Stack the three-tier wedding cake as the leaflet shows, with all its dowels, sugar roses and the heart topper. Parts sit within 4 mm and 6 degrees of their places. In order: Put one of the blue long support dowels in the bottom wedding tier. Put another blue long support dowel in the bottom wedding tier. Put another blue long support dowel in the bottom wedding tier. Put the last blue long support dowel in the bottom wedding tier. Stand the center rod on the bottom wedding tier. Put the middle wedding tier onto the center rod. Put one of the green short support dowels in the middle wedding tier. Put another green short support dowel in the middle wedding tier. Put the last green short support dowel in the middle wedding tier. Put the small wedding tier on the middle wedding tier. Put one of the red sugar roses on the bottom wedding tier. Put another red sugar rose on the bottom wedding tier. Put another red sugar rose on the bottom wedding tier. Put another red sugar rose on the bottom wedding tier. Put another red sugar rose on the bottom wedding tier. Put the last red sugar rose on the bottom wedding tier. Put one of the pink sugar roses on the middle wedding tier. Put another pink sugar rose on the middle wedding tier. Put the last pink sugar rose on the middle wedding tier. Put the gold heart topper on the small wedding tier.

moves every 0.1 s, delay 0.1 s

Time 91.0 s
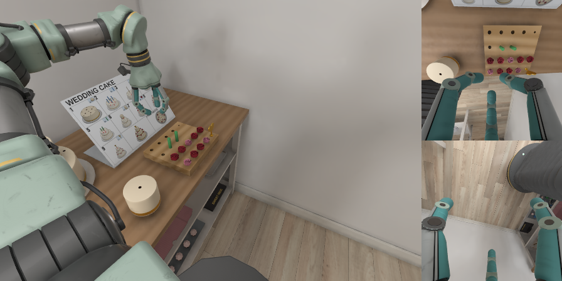C540 R624563235500600500427500569142t500418647i571541647m429541647e606499166 L456585394509599505499495600034t500525647i522487646m478487646e405529337 E542540

hold
hold
hold
E502500
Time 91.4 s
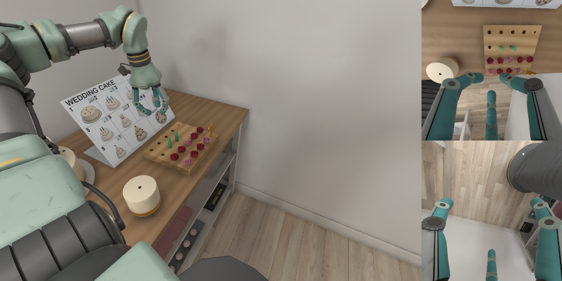C540 R624563235500600500427500569142t500418647i571541647m429541647e606499166 L456585394509599505499495600034t500525647i522487646m478487646e405529336 E542540

E519498
E548495
E578492
E595490
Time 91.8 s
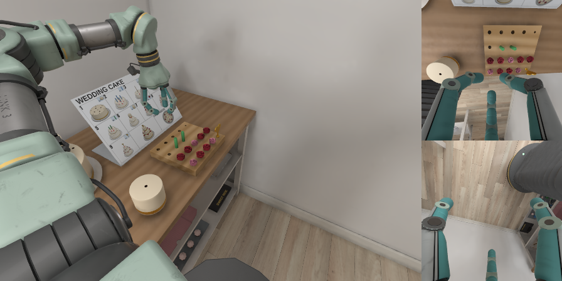C540 R624563226500600500432500573142t500418647i571541647m429541647e602499159 L467586396509599505505495600034t500525647i522487646m478487646e413529342 E546540

E591491
E566493
hold
hold
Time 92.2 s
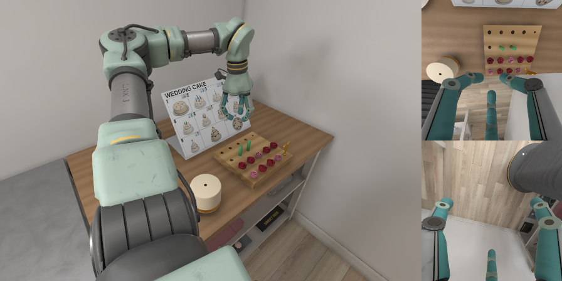C538 R614564181500600500463500593142t500418647i571541647m429541647e569500126 L530586395510599501541495591034t500525647i522487646m478487646e459530365 E567537

hold
hold
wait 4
L498498499
L496498500
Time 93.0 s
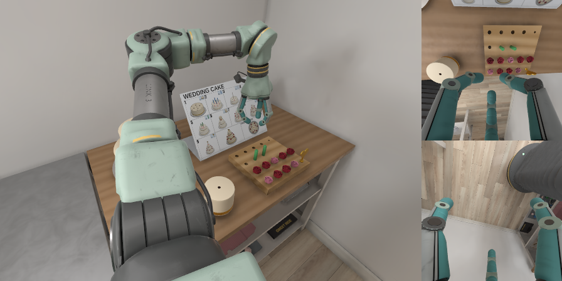C537 R611564174500600500468500595142t500418647i571541647m429541647e564500122 L539587393511599500546495589034t500525647i522487646m478487646e467530367 E570537

L493498501500499500500
L491497502
L489497503500498500500
L488497504500498500500
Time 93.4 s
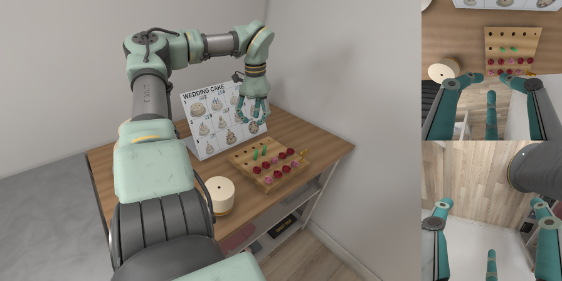C537 R611564174500600500468500595142t500418647i571541647m429541647e564500122 L537586394511599500545495589034t500525647i522487646m478487646e465531367 E570537

L486498504500497500500
L485498504
L483498504500498500500
L483499504500498500500e491509500
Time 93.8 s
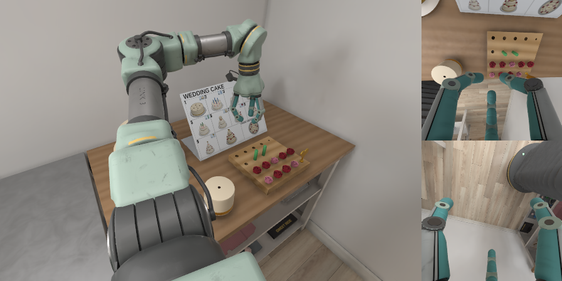C537 R611564174500600500468500595142t500418647i571541647m429541647e564500122 L532586397511599501542495590034t500525647i522487646m478487646e461533367 E570537

L482500504499497500500e491510500
L483501503499497500500e490513500
L483502502499497500500e491512500
L485503501498498500500e493515501
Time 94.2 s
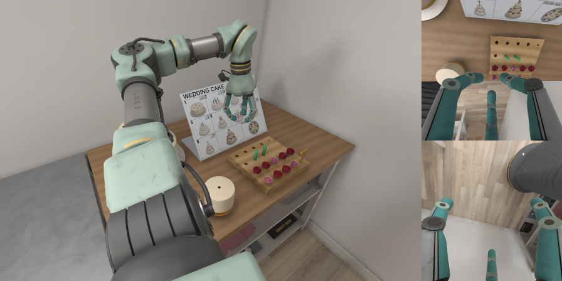C537 R611564174500600500468500595142t500418647i571541647m429541647e564500122 L527586398511599500540496592034t500525647i522487646m478487646e458536366 E570537

L486504500498498501500e494516501
L488504500498499501500e495517501
L491505499498499500500e499518503
L493504498498499500500e498519502
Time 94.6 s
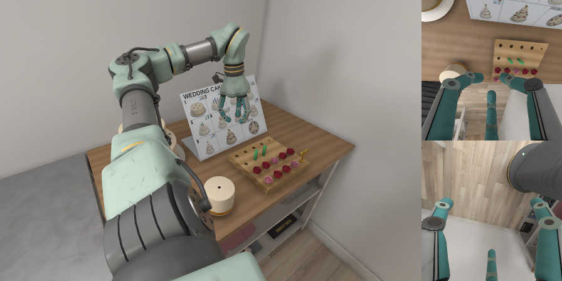C537 R611564174500600500468500595142t500418647i571541647m429541647e564500122 L522588399511599498538498593034t500525647i522487646m478487646e456541367 E570537

L496504496497500500500e500518502
L498503495e504517504
L501503495498501500500e505517504
L504501495498501500500e508517505
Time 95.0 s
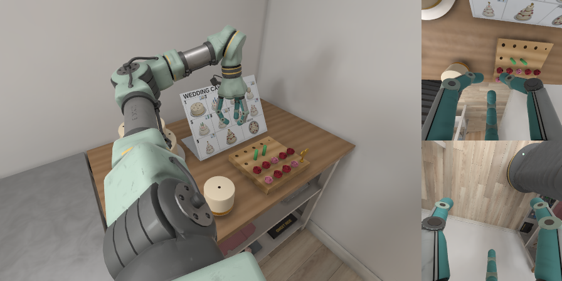C537 R611564174500600500468500595142t500418647i571541647m429541647e564500122 L521590398511599494537501593034t500525647i522487646m478487646e455547367 E570537

L507499495498502500500e511515505
L509498494e513512506
L510496494499502500500e513510505
L511494494500502500500
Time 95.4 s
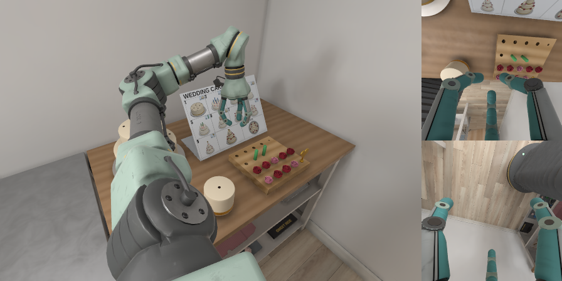C537 R611564174500600500468500595142t500418647i571541647m429541647e564500122 L524590397511599492539503592034t500525647i522487646m478487646e458552369 E570537

L512491495500503499500
L513489495501503499500e517507504
Re502500501 L513487495501503500500e516501504
L512485495502502500500e516498504
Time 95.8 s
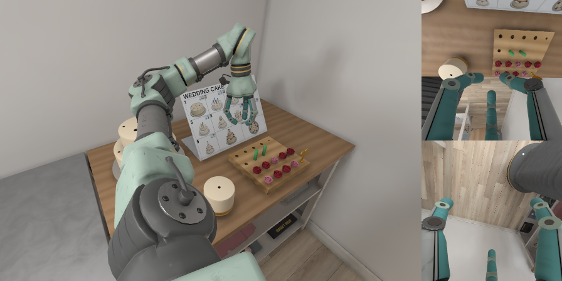C537 R611564174500600500468500595142t500418647i571541647m429541647e564500122 L528588395511599492542503591034t500525647i522487646m478487646e463555370 E570537

L512483495502502500500e517496503
Re502501501 L512480494502502500500e516493503
L511481495503502500500e515492502
L509482496503502500500e514492502
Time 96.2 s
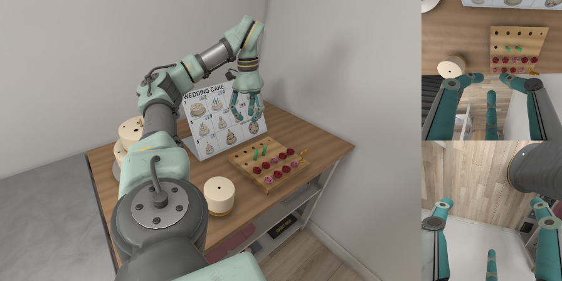C537 R611564174500600500468500595142t500418647i571541647m429541647e564500122 L533583394511599493544501590034t500525647i522487646m478487646e467554371 E570537

L508482496503501500500e512492501
L507482497503501500500
L506483497
L504485497502501500500
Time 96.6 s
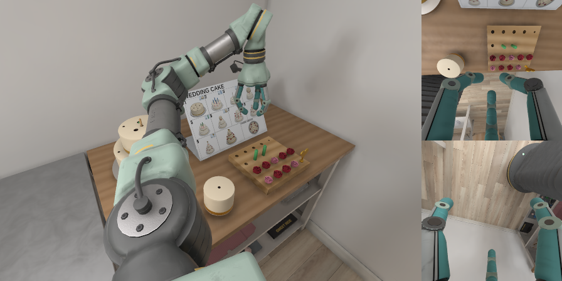C537 R611564174500600500468500595142t500418647i571541647m429541647e564500122 L536577393511599497546498589034t500525647i522487646m478487646e471551371 E570537

L504486497502500500500
L503488498502500500500
L502489498502500500500
L501491498e502492499
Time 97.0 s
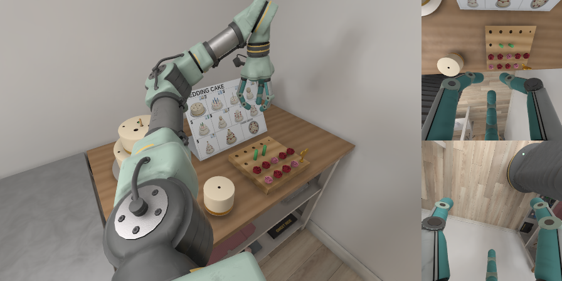C537 R611564174500600500468500595142t500418647i571541647m429541647e564500122 L537573393511599499546496589034t500525647i522487646m478487646e473549372 E570537

L500493498e500494499
hold
hold
hold
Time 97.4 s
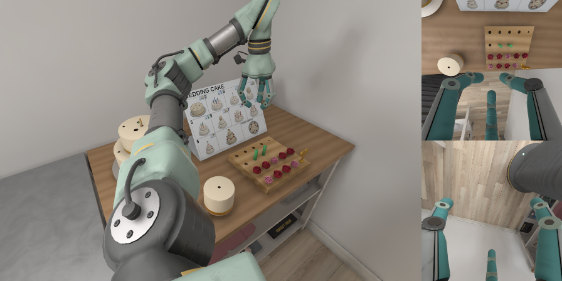C537 R611564174500600500468500595142t500418647i571541647m429541647e564500122 L537571393511599500546495589034t500525647i522487646m478487646e474547372 E570537

L502508501500495500500
L504520504500491501500
L506535507500485502500
L508544510500481502500
L510549511500479502500
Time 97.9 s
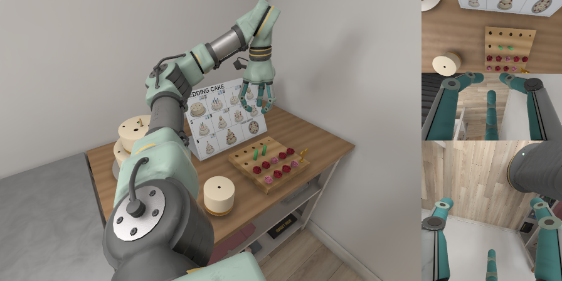C537 R611564174500600500468500595142t500418647i571541647m429541647e564500122 L539577394509600501538496592034t500525647i522487646m478487646e474549372 E570537

L511550512500478502500
L511550513499478503500e512510501
L512550513499478503500e515510502
L512550513499478502500
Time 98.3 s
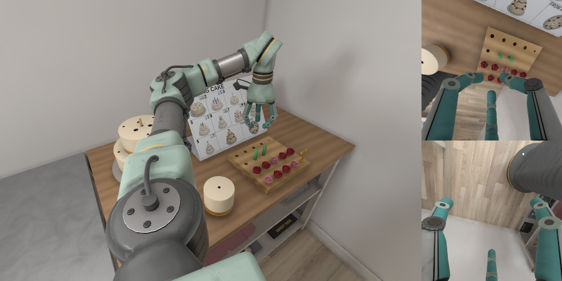C537 R611564174500600500468500595142t500418647i571541647m429541647e564500122 L543595399505600502513497599034t500525647i522487646m478487646e476554372 E570537

L512550513499478502500
L511549512499478502500
L509546511499479502500
L506539507499484501500
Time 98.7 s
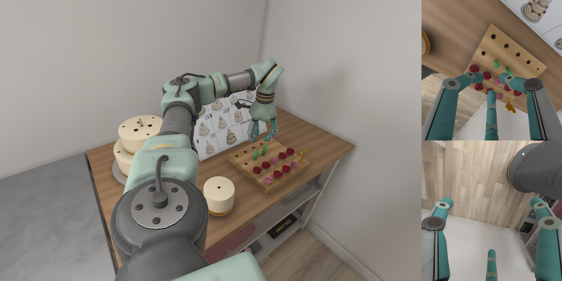C537 R611564174500600500468500595142t500418647i571541647m429541647e564500122 L548616404501600501483499599034t500525647i522487646m478487646e484560372 E570537

L503529504499489500500
L500516501
L499506499
hold
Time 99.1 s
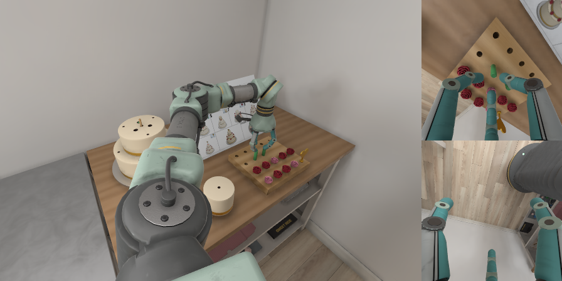C537 R611564174500600500468500595142t500418647i571541647m429541647e564500122 L549626406500600500470500595034t500525647i522487646m478487646e486563372 E570537

L500498498501500500500
hold
hold
L498499501t500495499i497502500m503502500
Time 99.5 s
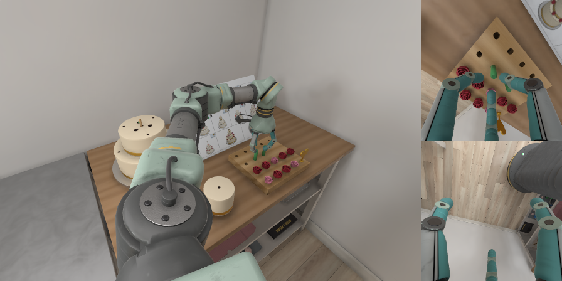C537 R611564174500600500468500595142t500418647i571541647m429541647e564500122 L549626406500600501470500595034t500525647i522487646m478487646e486563372 E570537

L497501502t500494499
L497504503500499500500t500494500i496502500m504502500
L498507502t500496500i496502500m504502500
L499513500t500496500i496502500m504502500
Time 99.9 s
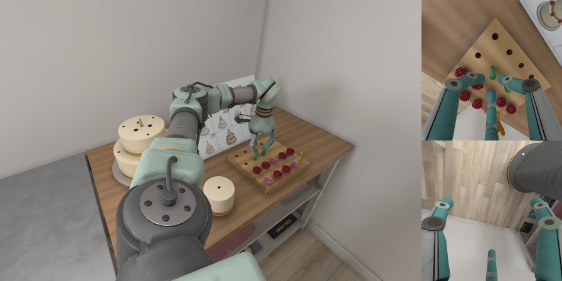C537 R611564174500600500468500595142t500418647i571541647m429541647e564500122 L548627407500600501470500595026t500519646i519489646m481489646e486563372 E570537

L499516499t500495500i496502500m504503500
L499513499i496502500m504503500
Lt500496500i496503500m504503500
Lt500495500i496503500m504502500
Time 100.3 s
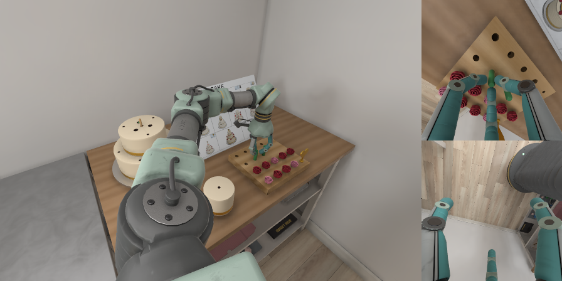C537 R611564174500600500468500595142t500418647i571541647m429541647e564500122 L548633407500600500469500595016t500514647i514491646m486492646e487565372 E570537

Lt500495500i496503500m504502500
Lt500498499i497502499m503502499
L499496499t500494496i491505495m509505495
L499487499t500489493i485509490m514509490
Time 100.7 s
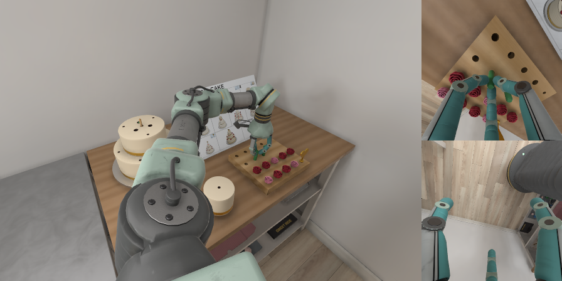C537 R611564174500600500468500595142t500418647i571541647m429541647e564500122 L548633407500600501469500595010t500512647i512493647m488493647e487565372 E570537

L499476499t500488493i484509490m516509490
L498467498
L495464498m515508491
L483464497500499500500
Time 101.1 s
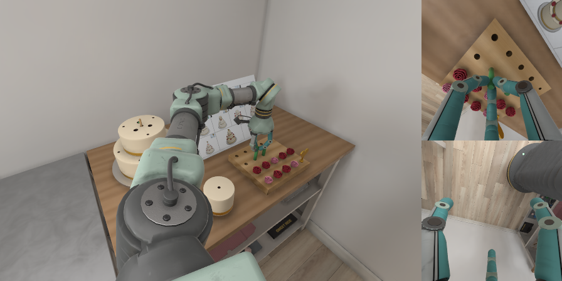C537 R611564174500600500468500595142t500418647i571541647m429541647e564500122 L548625407500600501469500595008t500511646i511493646m489494646e485562372 E570537

L470465496500498500500
L455465495500497500500
L447466494500496500500
L441467493499496500500
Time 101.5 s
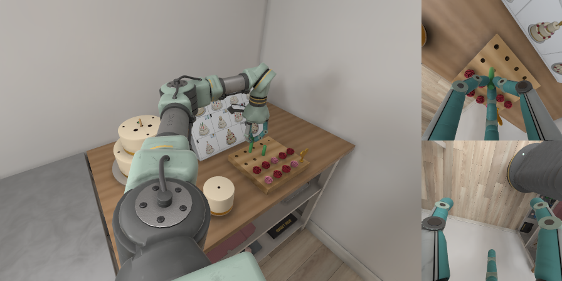C537 R611564174500600500468500595142t500418647i571541647m429541647e563500122 L539615406500600501468499595008t500511646i511493646m489494646e477558372 E570537

L440468493499496500500
L439470493499496501500
L440470493500496501500
L439472493500496501500
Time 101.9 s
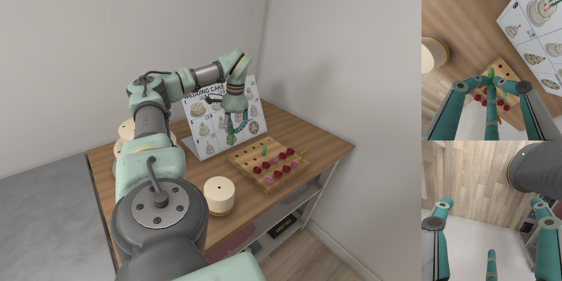C537 R611564174500600500468500595142t500418647i571541647m429541647e564500122 L519604405501600500463500593008t500511646i511493646m489494646e459555369 E570537

L438473493500496500500e456498481
L437474494500496500500
L437475495500496500500
L437476496500496500500e462483475
